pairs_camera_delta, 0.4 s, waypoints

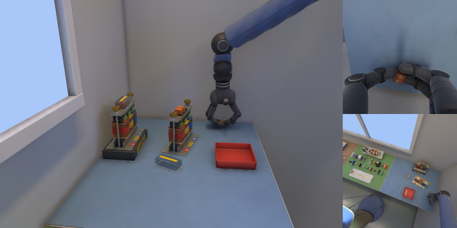R 232 47 1217, 9 90 43, -99 5 9, 8, tips 0 -18 159, 15 8 158, -15 17 162. Base. Camera 1322, -1 -94 -34

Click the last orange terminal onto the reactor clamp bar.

position x=-5 y=+10 z=-11 rotation rx=+0.2 ry=+14.6 rz=+5.1 grip=-8 thumb thumb_x=+0 thumb_y=+8 thumb_z=-4 index index_x=+0 index_y=-1 index_z=+0 middle middle_x=+0 middle_y=-11 middle_z=-6 | base forward=+0 left=+0 turn_left=+0.1
